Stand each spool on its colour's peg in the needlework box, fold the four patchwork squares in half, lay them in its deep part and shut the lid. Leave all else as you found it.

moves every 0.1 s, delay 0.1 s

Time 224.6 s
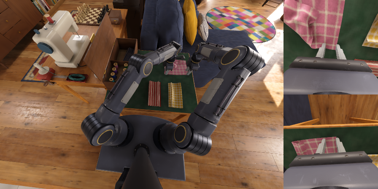C565 R601667377500600500497500400034e592568310 L556667379500600500496500400034e502588324 E506564

R499502499
hold
L499503499
hold
hold
R499502499500500500493 L498503499500500500493
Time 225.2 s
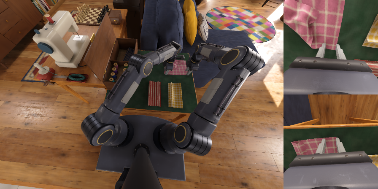C565 R601667378500600500497500400034e592569310 L556667379500600500496500400034e502588325 E506564

hold
L498502499
R499502499500500500504 L499502499500500500504
R499501499500500500493 L499502499500500500504
L499502499500500500504
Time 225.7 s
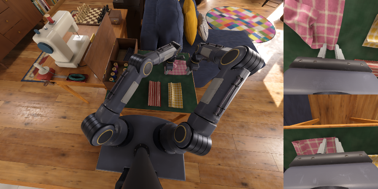C565 R601667378500600500497500400027e592569310 L556667379501600500496500400028e502588325 E506564

hold
R499502499500500500504
R499502499500500500504
R499501499500500500504 L499502499500500500504
hold
R499502499500500500504 L499503499500500500504
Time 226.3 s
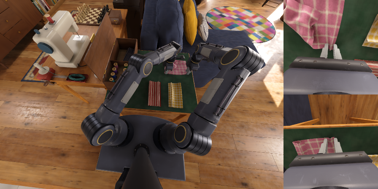C565 R601667378500600500497500400015e592569310 L556667379501600500496500400016e502588325 E506564

hold
R499502499500500500504 L499502499500500500504
hold
R499502499499500500504 L499502499500500500504
hold
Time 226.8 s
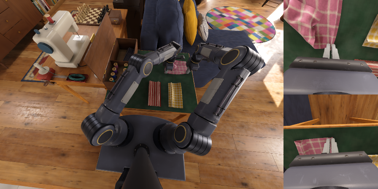C565 R601667378500600500497500400004e592569310 L556667379500600500496500400005e502588325 E506564

R499501499500500500504 L499503499500500500504
hold
R500502499 L499502499
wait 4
R499496499 L498497499
R498489499 L497490499
